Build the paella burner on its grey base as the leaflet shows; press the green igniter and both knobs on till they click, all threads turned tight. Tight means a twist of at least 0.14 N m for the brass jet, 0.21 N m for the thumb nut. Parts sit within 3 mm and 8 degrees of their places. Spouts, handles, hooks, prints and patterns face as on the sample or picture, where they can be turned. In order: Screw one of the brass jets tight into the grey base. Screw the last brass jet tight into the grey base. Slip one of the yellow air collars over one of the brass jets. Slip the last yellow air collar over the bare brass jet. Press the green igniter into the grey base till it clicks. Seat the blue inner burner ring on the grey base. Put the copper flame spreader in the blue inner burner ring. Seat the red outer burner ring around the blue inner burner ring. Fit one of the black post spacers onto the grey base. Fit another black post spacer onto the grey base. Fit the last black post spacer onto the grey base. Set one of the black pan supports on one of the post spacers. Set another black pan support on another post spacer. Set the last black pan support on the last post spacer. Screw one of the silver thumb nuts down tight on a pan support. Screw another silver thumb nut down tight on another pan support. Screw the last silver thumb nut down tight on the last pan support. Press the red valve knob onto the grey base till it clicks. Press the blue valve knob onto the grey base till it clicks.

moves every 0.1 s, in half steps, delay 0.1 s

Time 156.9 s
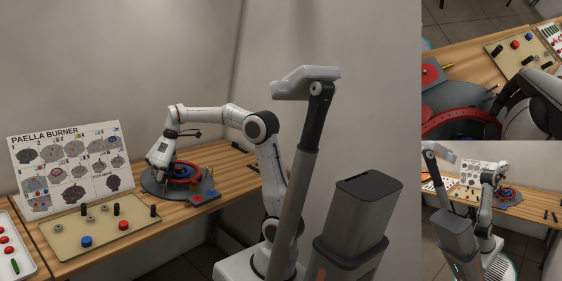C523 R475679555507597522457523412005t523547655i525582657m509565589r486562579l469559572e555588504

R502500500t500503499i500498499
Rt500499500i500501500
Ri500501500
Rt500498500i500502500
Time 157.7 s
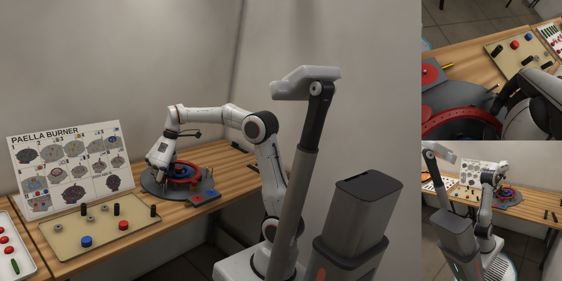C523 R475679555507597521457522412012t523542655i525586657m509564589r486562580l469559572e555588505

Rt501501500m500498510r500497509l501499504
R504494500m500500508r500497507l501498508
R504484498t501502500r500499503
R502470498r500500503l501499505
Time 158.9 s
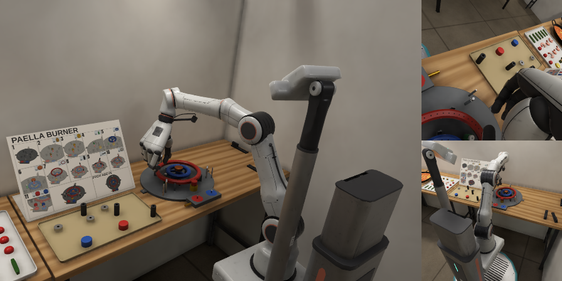C523 R468662556507597521457522413013t525542655i524592656m509562605r486557594l470555585e552590506

hold
hold
Ri500500501
Rt500495507i499509510m499500509
Rt499477519i500527520m498511538
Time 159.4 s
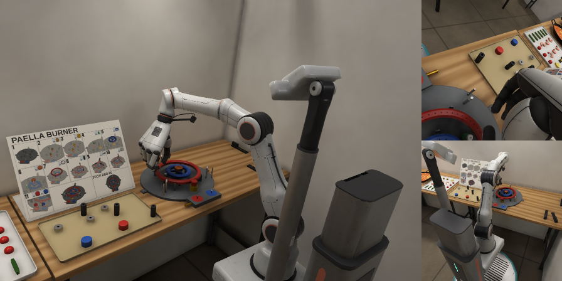C523 R468663556507597521457522413014t525541655i524592657m509562606r486557594l470555585e551590506

Rt500459522i504544520m496548565
Rt498457513i508542509m499581558
Rt497466502i507526500m502573531
Ri506511498m503542506
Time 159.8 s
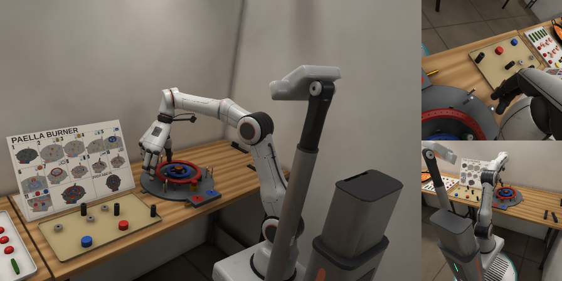C523 R468663556507597521457522413114t523497678i529642679m506623677r486557594l470555585e551590506

Rt499492498m502514500
hold
R502494498t500507501i500497501m500496500
R500486496t500513501i500493500m500489499
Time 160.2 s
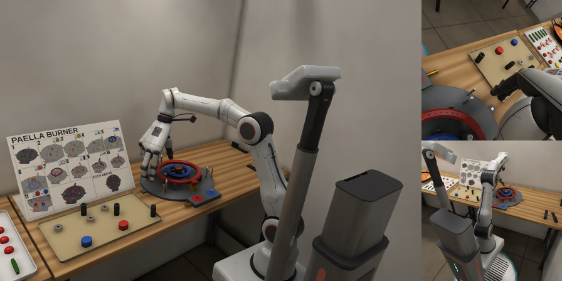C523 R468662556507597521457522413136t521485675i533646678m509648678r486557594l470555585e551590506

R493480491500502500500t500516501i500489500m500489500
R480486478498508500500t500512500i500491499m500488500
R469496465496512502500t500512500i500490499m500487500
R462500459496514502500t500513500i500488500m500488500
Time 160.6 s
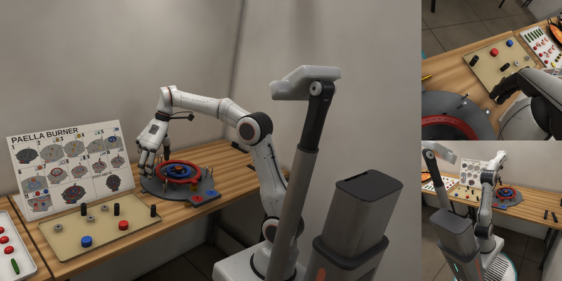C523 R464660553508598520453521414110t522503677i533634678m509634678r486557594l470555585e551590506

R460498457496514502500t500514500i501487500m500488500
R460498457496514502500t500511500i500487500m500488500
R462496457494514505500t500509500i500488500m500488500
R462498459496514504500t500509500i500488500m500488500
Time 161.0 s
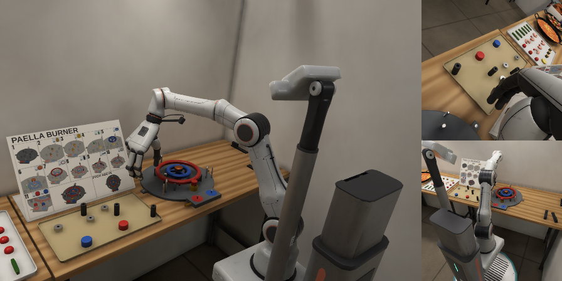C523 R454660543509598515443518420075t522519677i533616678m509615678r486557594l470555585e548590503

R460498457496514504500t500509500i500488500m500488500
R460498457497514506500t500509500i500488500m500488500
R460498459495514507500t500509500i500488500m500488500
R462498459494514505500t500509500i500489500m500490500
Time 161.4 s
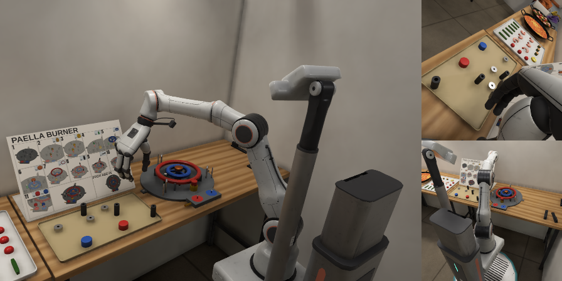C523 R446660534508599512435515425052t522529677i533602678m509602678r486557594l470555585e546591501

R462498459496514504500t500509500i500495500m500495500
R460496457497514506500t500503500i500497500m500497500
R460496457497514506500t500499500i501500500m500499500
R460498457497514506500t500502499i500497499m500497499r500500499l500500499
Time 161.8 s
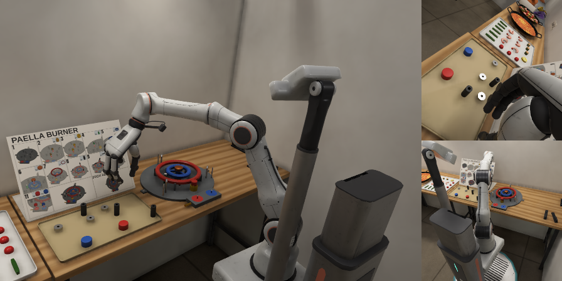C523 R435660524507599508427511433036t522537677i534594678m509594678r486557594l470555585e544591498

R462498457497514506500t500501500i499500500m501500500r499500500
R462498457497514506500t500505499i499498500m500498499r500500499
R460498457497514506500t500509498i500497499m500497499r500500496l501500496
R460498459497514506500t500499500i501501500m500501500r500500499l501500500
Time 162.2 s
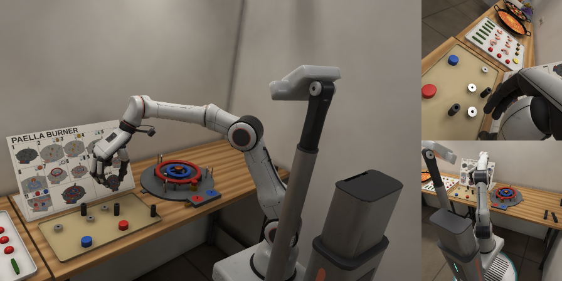C523 R426660515505600505420507441029t522542676i533592677m509592677r486557592l470556583e542591496

R462496457497514506500t500498501i501502501m500502501r500500502
R462498457497514506500i500502501r500500503
R460498457497514506500l500500501
R460498459498514504500
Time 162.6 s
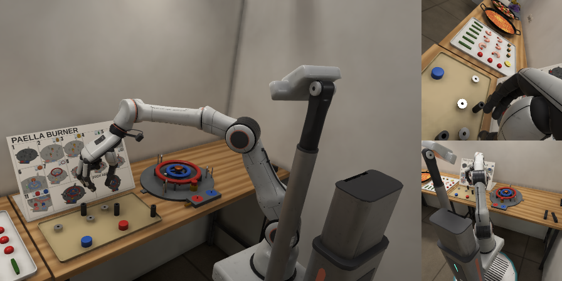C523 R418660507503600502414504449033t521539677i534594678m509594678r486557594l470555584e540592494

R464502459499514506500
R466512463499512506500
R473520470499510506500
R486524483498506504500
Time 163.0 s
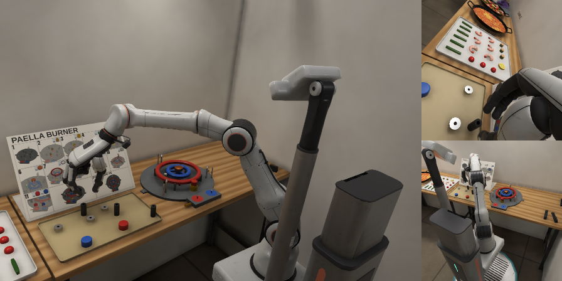C523 R409662499501600501410501457033t521539677i534593678m509594678r486557594l470555584e537593491

R497522494
R502514500
hold
hold
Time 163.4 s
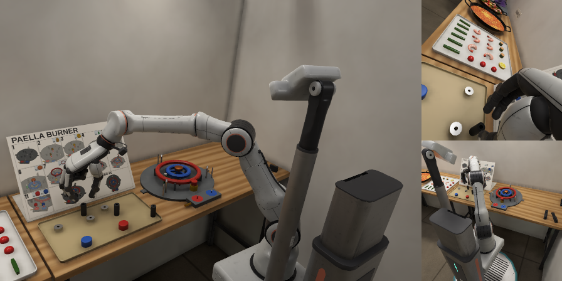C523 R408666497500600500409500459033t521540677i534593678m509594678r486557594l470555584e536594490

hold
R502508502
R502520502
R502534502
R502540502t500503500i500497500m500497500
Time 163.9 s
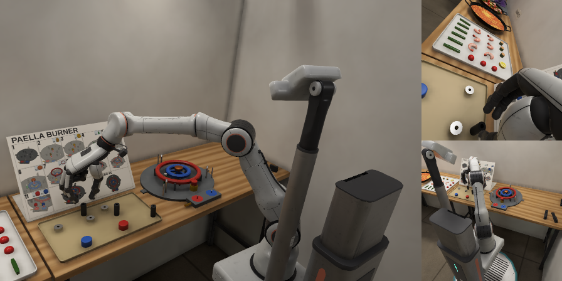C523 R408668497500600500409500459033t521540677i534593678m509594678r486557594l470555584e536594490

R502536500t500505500i500495500m500495500
R502522500t500505500i500495500m500495500
R502508500t500504500i500495500m500495500
Rt500504500i500495500m500495500
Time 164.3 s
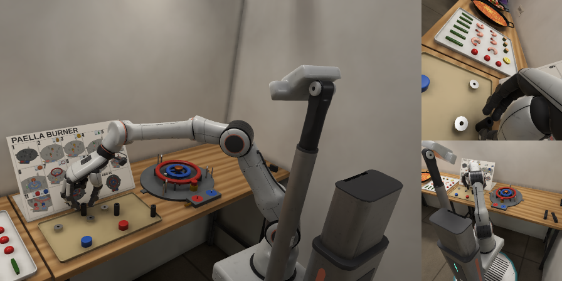C523 R408676497500600500409500459023t522544677i534588678m509589678r486557594l470555584e535595490

Rt500504500i500495500m500495500
Rt500504500i500495500m500495500
Rt500504500i500495500m500495500
Rt499505500i500494500m500495500
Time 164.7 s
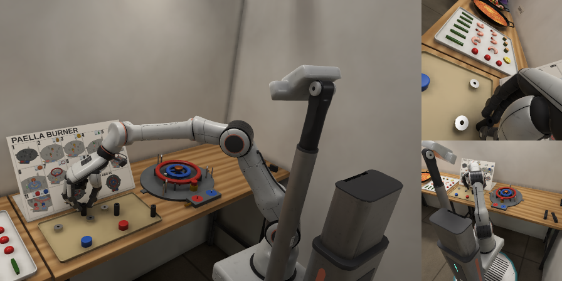C523 R408676497500600500409500459014t522548677i534583678m509583678r486557594l470555584e535595490

Rt500501500i500499500m500499500
Rt500507497i499497498m500497498r500500498l500500499
Rt502514495i498495497m500494496r500500496l501500496
Rt502518494i498492497m499492496r500500496
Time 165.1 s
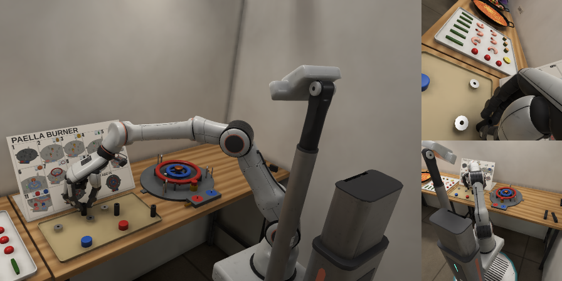C523 R408676497500600500409500459011t521549677i534581678m509581678r486557593l470555584e535595490

R502494500r500500496l501501496
R502486500r500500496l501501496
R502472500t501515495i498491497r500501496
R504448500r500501496l500501497
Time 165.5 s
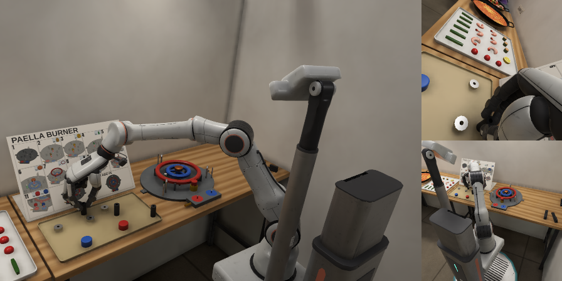C523 R408675497500600500409500459008t522552676i534581678m508580677r486557587l470556578e535594490

R504426500r500501496l500501497
R507412507
R512414519r499501496l500501497
R526436546
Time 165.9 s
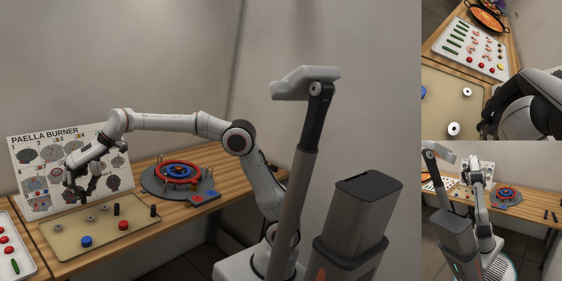C523 R408662498499600500409499459008t522552676i533581678m508580677r486558583l470557575e537593490

R541458571
R550480588m500493497r500502499l500501499
R555492595
R555500597
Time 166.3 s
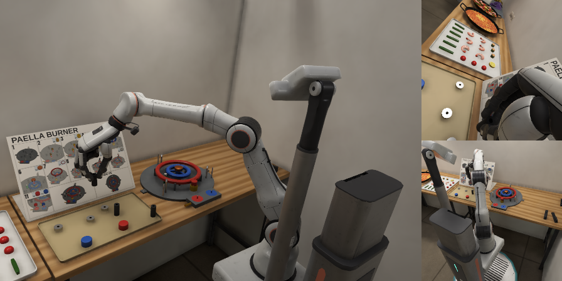C523 R417652514499600500409499459008t522552676i533581678m508580677r486559580l469559573e543591495

R555500599500502498500r499502499
R553500600
R555498597
R555498597
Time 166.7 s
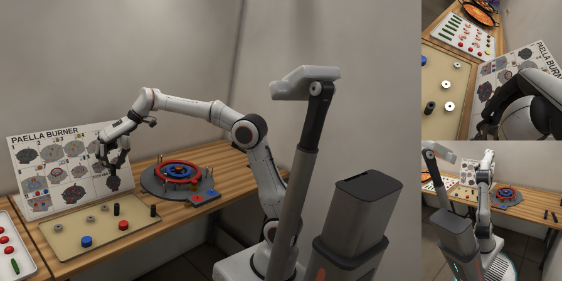C523 R428652535499600499408499460008t522552676i533581678m508580677r485561580l469559572e547590502

R555498597
R553500598
R555500597
R555498597
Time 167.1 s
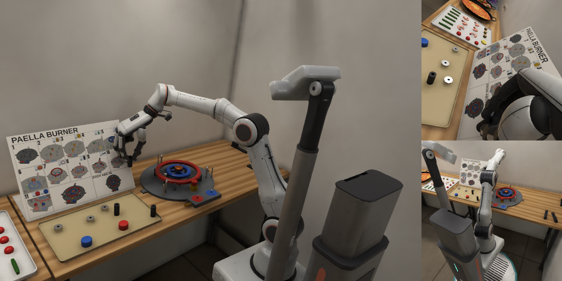C523 R440652556499600499408499460008t522552676i533581678m508580677r485561580l469559572e548593510

R553498596
R553498598
R553500596500502500500
R555500595
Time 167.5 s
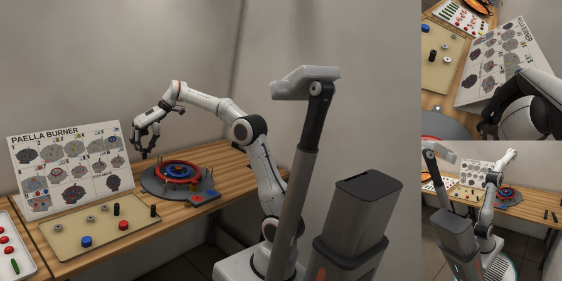C523 R450652575499600499409499460008t522552676i533581678m508580677r485561580l469559572e548596517

R555500593
R546504582
R538510569
R524518540
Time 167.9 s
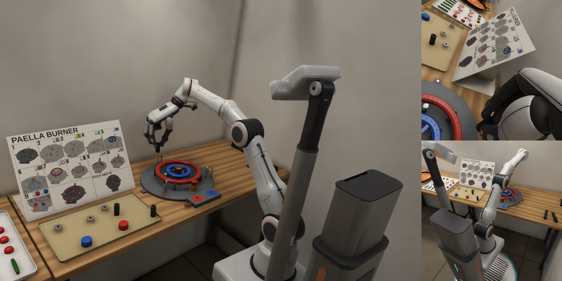C523 R462652597498600499408498460008t522552676i533581678m508580677r485561580l469559572e549606532

R509520515502502498500
R500512500t500514496
hold
R502498498
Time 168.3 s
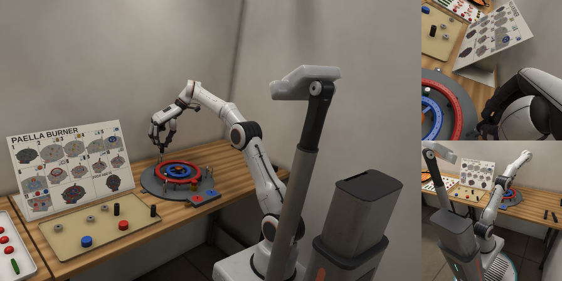C523 R464656601499600500408499461008t521551676i533581678m508580677r485561580l469559572e549607533

hold
hold
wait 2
R500498498
hold
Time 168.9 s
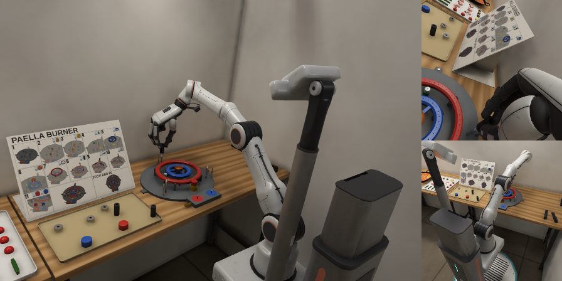C523 R464656601500600500408500461008t521551676i533581678m508580677r485561580l469559572e549607533

hold
hold
R502502498500500502500
R504506500
R504508500498500502500
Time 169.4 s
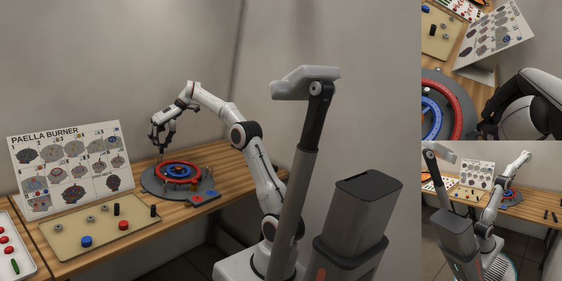C523 R464657600499600500408499461008t521551676i533581678m508580677r485561580l469559572e549607532

R504510500498500502500
R502512500
R502508500
hold
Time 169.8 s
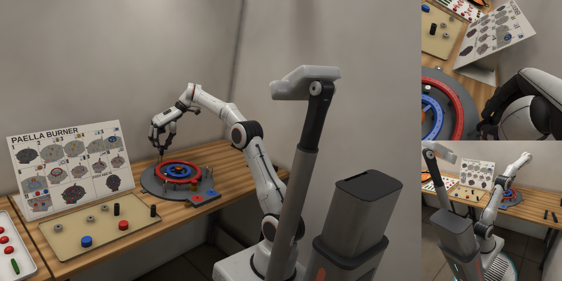C523 R464659601498600499408498461008t521551676i533581678m508580677r485561580l469559572e549606532

hold
hold
R502508498
R502522498
R502538500
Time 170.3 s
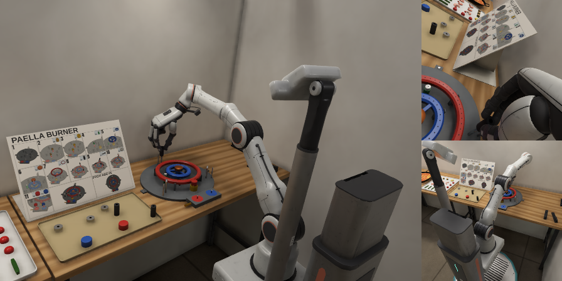C523 R464661600498600499408498461008t521551676i533581678m508580677r485561580l469559572e550606532

R502546500500500502500
R502548498
R502542498
R502530500
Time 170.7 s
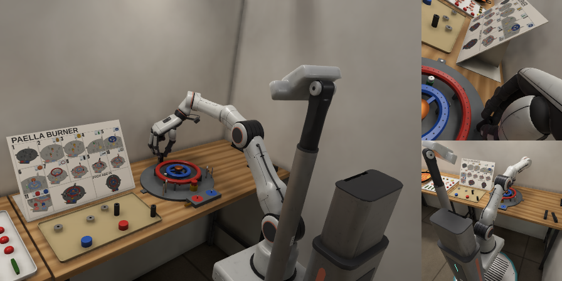C523 R464670601498600499408497461008t521551676i533581678m508580677r485561580l469559572e550606532

R500518500
R502508500
hold
hold
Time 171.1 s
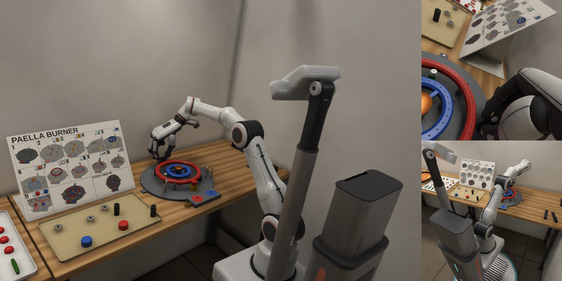C523 R464675601497600499408497461008t521551676i533580678m508580677r485561580l469559572e550606532

Rt501512497i499493498m500495498
R502498500t500504499i500498499m500498499
Rt500499500i500501500m500501500
Rt500499500i500502500m500501500
Rt500498500i499502500m500502500
Rt500498500i499502500m500502500
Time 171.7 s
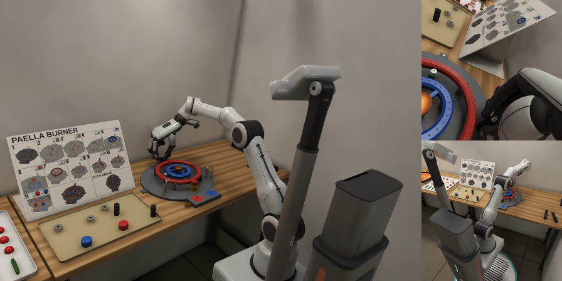C523 R464675601497600499408497461011t521549677i534582678m508582678r485561580l469559572e550606532

Rt500494500i500506500m500507500r500499502l500499502
Rt500493500i500508500m500510500r500500505l500500504
Rt500495500m500507500r500498505l500499505
Ri500503500r501495506l502497508
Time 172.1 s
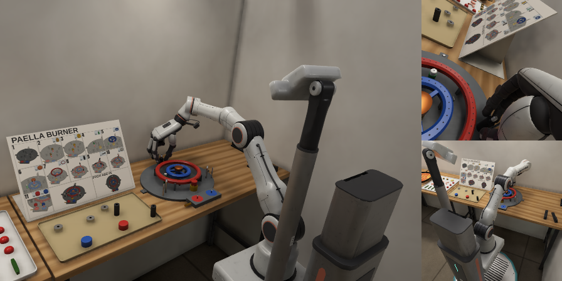C523 R464675601497600499408497461026t521543677i533589678m509590678r485560583l468559575e550606532

R500496498r501497506
R502488498r500498505l501499503
R502474498l500500503
R503454492r500500503
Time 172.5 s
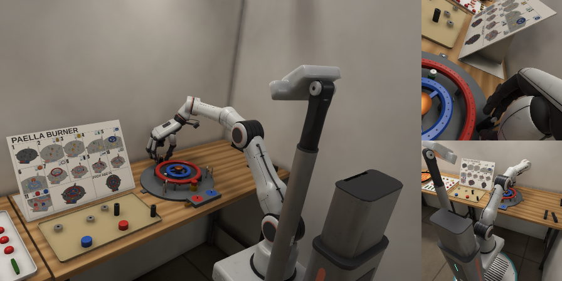C523 R464673601497600499408497461028t521542677i533591678m509591678r486556590l469556582e550605532

R502442478500504500500t500497500i500503500m500502500
R503446449500510500500r500501502
R507460421500516498500r500501502
R509478403500518498500
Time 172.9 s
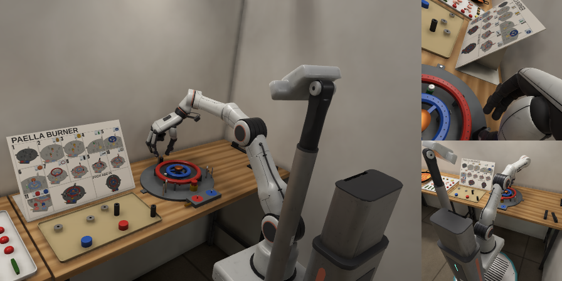C523 R464664596497600499407497465032t521540677i533593678m509593678r486557592l469556584e552600526

R509492401500520500500
R509498397500522500500
R510498395500522500500
R510498395500520500500
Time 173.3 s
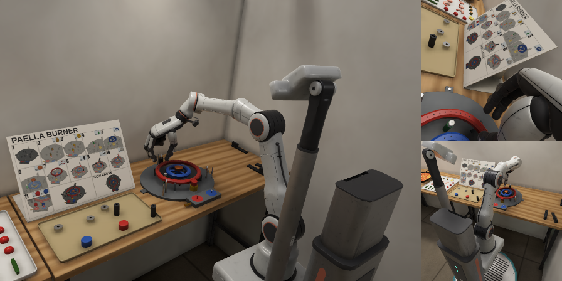C523 R466661571498600500402498482034t521539677i533594678m509593678r486557594l469556584e565584501

R508498395500520500500
R508496395500520500500
R510496395500520498500
R510498395500520498500
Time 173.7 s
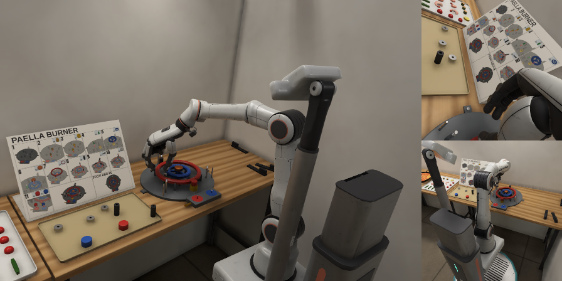C523 R467661552498600501400498495034t521539677i533594678m509593678r486557594l469556584e575579488

R509498399498520500500
R509498399498520500500
R509498397498522500500
R507498401500520500500
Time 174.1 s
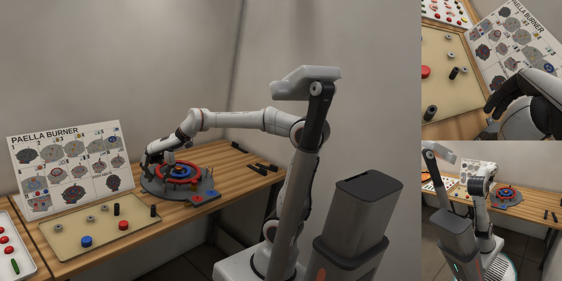C523 R469661529499600501401499511034t521539677i533594678m509593678r486557594l469556584e589578475

R507498403498520500500
R507504419498516500500
R506514439498512500500
R503520468
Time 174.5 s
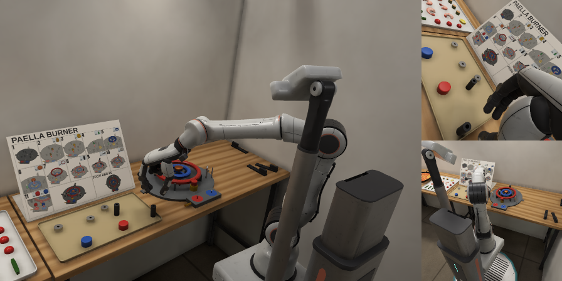C523 R470662509499600502403498526034t521539677i533594678m509593678r486557594l469556584e601580473

R501520488498502498500
R502514498
hold
hold
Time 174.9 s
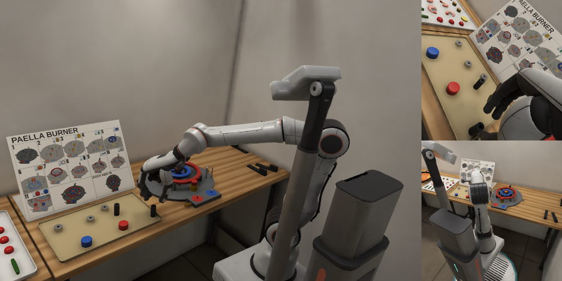C523 R470666504500600501404499529034t521539677i533594678m509593678r486557594l469556584e601580474

hold
hold
R500498502
R500498504
hold
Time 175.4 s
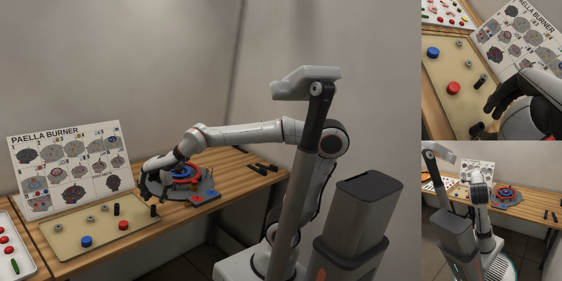C523 R470666504500600501404499528034t521539677i533594678m509593678r486557594l469556584e601580474

R502500502
hold
hold
R502508500
R500522500
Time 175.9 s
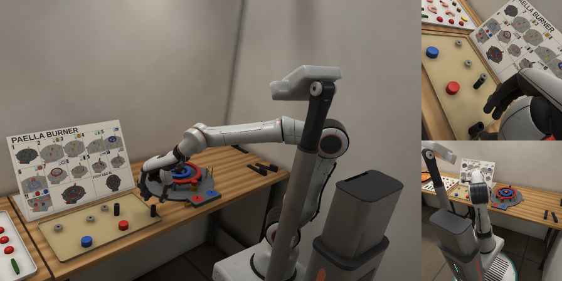C523 R470666504500600501404499528034t521539677i533594678m509593678r486557594l469556584e601580474

R500536502
R502544502t501504500i500497500m500498500
R502536502t501506500i500495500m500495500
R502524500i500495500
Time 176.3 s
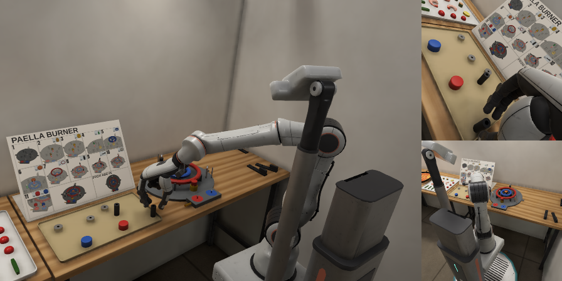C523 R470674505500600501404500528030t521541677i533592678m509592678r486557594l469556584e599579474

R502512500t500505500i500495500m500495500
Rt500504500i500495500m500495500
Rt500504500i500495500m500495500
Rt500504500i500494500m500495500
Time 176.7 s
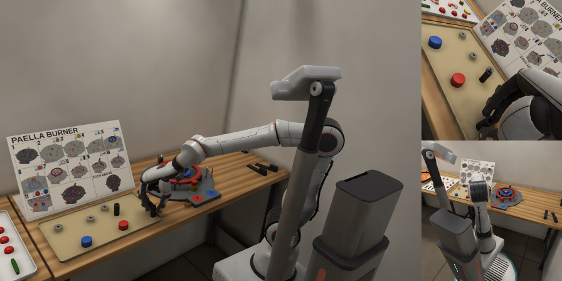C523 R470677505500600501404499528016t522548677i533585678m509585678r486557594l469556584e598579474

Rt500504500i500494500m500495500
Rt500505500i500494500m500495500
Rt500503499i500498499m500499499
Rt500510497i499496498m500497498r500500497l501500498
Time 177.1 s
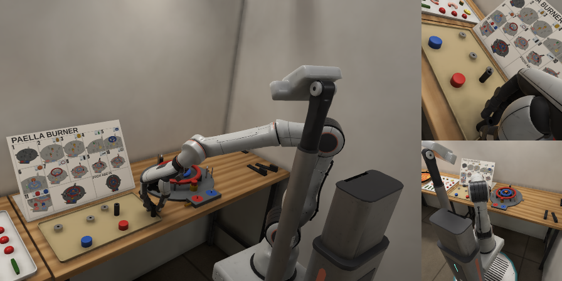C523 R470676505500600501404499528010t522549677i534581679m509581678r486557594l469556584e598579474

Rt501516495i499493497m500494497r500500496l501501496
Rt502517494i498492497m500493497r500500496
R502496500t502517494i498491497m500491496r500500496l501501496
R502488500i498490497r500500496l501501497
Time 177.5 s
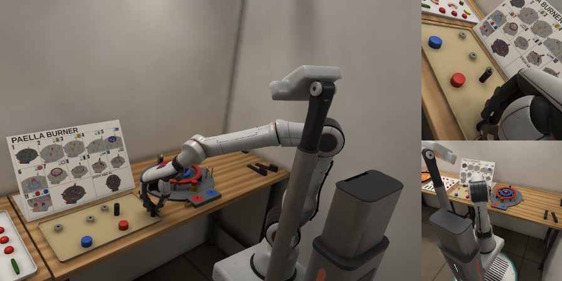C523 R470677505500600501404499528008t522552676i534581678m509582678r486557590l470557580e598579474

R500476502r500500496l501501497
R500454502r499501496l500501497
R502436502
R507422507500504500500r500501496l500501497
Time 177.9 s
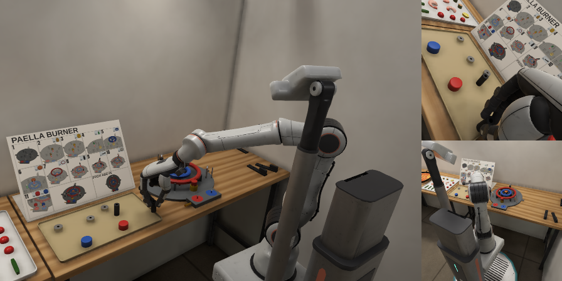C523 R470670505499600501404499528008t522552676i534580678m509581678r486558585l470558576e600580474

R510422519500510500500
R520440540498518500500r500501497l500501497
R532468559498526500500
R539486573500534498500r499502498
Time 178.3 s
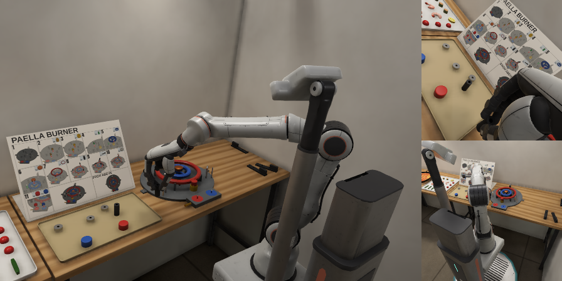C523 R473656510499600500407499538008t522552676i534580678m509581678r486559581l469559573e604580472

R541494577502536498500
R541500579502536498500
R542502581502536500500
R542502581502536500500
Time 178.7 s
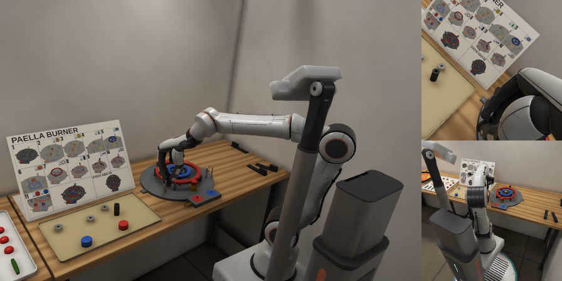C523 R481654526499600499420499560008t522552676i534580678m509581678r486560580l469560572e606581469

R546500584502536498500
R550500586502534498500
R554500589504532498500
R558502589504526498500
